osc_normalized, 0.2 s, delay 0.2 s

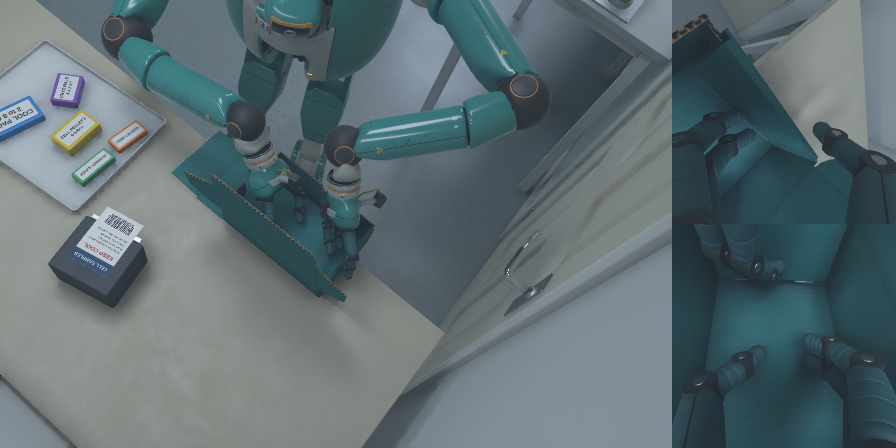R 484 162 873, 32 58 -75, 93 -33 15, 36, tips 0 -27 145, 12 26 147, -12 27 146. L 527 280 914, 46 30 -84, 69 48 54, 64, tips 0 39 145, 12 -48 146, -12 -38 147. Base. Camera 992 248 1963, -45 0 -89, -34 93 17

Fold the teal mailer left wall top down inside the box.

[0.000, 0.000, 0.000, 0.000, 0.000, 0.000, 0.29, 0.000, 0.000, 0.000, 0.000, 0.000, 0.000, 0.000, 0.000, 0.000, 0.007, -0.008, 0.030, 0.014, -0.021, -0.180, 0.26, 0.000, 0.000, 0.000, 0.000, 0.024, -0.004, 0.000, 0.000, 0.000, 0.000, 0.000, 0.000]
